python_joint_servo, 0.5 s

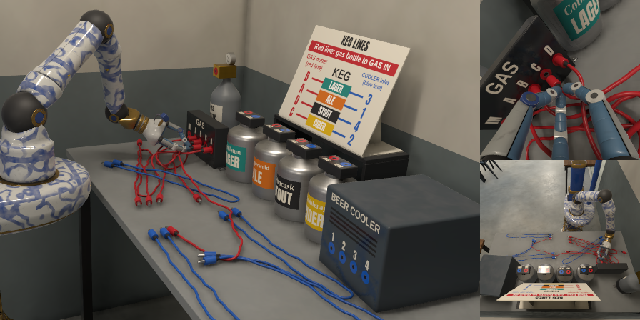R joints -32 48 10 111 69 -61 134, 597 190 823, 84 -32 -45, -52 -19 -83, 1, tips 0 -5 147, 13 6 148, -5 4 146. Torso joints 466. Base. Camera -203 -1610 1478, 46 82 -33, 88 -47 6
arm.servo_j([-0.552, 0.845, 0.167, 1.939, 1.212, -1.060, 2.338])
arm.gripper.move(0.001)
arm.move_thumb(0.000, -0.005, 0.147)
arm.move_index(0.013, 0.006, 0.148)
arm.move_middle(-0.005, 0.004, 0.146)
torso.move(0.466)
base.move(0.000, 0.000, 0.000)

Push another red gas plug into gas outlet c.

arm.servo_j([-0.545, 0.859, 0.162, 1.906, 1.211, -1.051, 2.322])
arm.gripper.move(0.000)
arm.move_thumb(0.000, 0.005, 0.141)
arm.move_index(-0.002, -0.001, 0.140)
arm.move_middle(0.005, -0.002, 0.140)
